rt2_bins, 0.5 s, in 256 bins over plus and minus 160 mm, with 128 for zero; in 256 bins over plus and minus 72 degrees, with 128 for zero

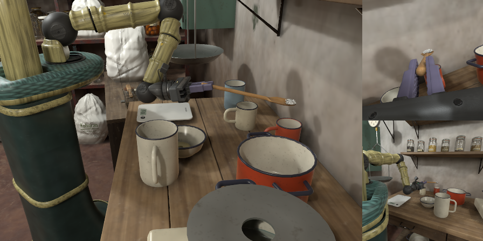R 273 -488 193, 41 -89 18, -90 -43 -2, 12. Camera -470 -1008 508, 68 59 -44, 65 -76 -2

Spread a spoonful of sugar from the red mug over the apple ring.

0 145 170 144 116 124 107 250
